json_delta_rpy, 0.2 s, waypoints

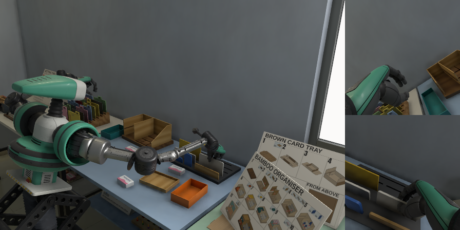R 673 -507 844, 9 30 -95, 100 -6 7, 1, tips 15 39 124, 24 55 125, 6 55 125, -10 42 56, -22 41 51. L 496 269 1097, 49 1 -87, -87 0 -49, 19, tips 15 -30 125, 23 -63 126, 7 -64 125, -10 -41 65, -22 -39 60. Base. Camera -561 -1324 1605, 71 62 -33, 67 -75 1

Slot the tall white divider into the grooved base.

{"right": {"position": {"x": 0.3, "y": 0.0, "z": 9.5}, "grip": 0.00, "thumb": {"thumb_x": 1.9, "thumb_y": 13.0, "thumb_z": -4.7}, "index": {"index_x": -1.6, "index_y": -6.8, "index_z": -2.5}, "middle": {"middle_x": -0.3, "middle_y": -5.6, "middle_z": -2.5}, "ring": {"ring_x": -0.2, "ring_y": -0.6, "ring_z": 0.0}, "little": {"little_x": 0.7, "little_y": -0.9, "little_z": 0.8}}, "left": {"position": {"x": 0.0, "y": 0.1, "z": 0.0}, "thumb": {"thumb_x": 0.2, "thumb_y": -0.1, "thumb_z": 0.0}, "index": {"index_x": 0.0, "index_y": -0.3, "index_z": -0.6}, "middle": {"middle_x": 0.0, "middle_y": -0.4, "middle_z": -0.1}, "ring": {"ring_x": 0.0, "ring_y": 0.0, "ring_z": 0.1}, "little": {"little_x": 0.2, "little_y": 0.1, "little_z": 0.0}}}
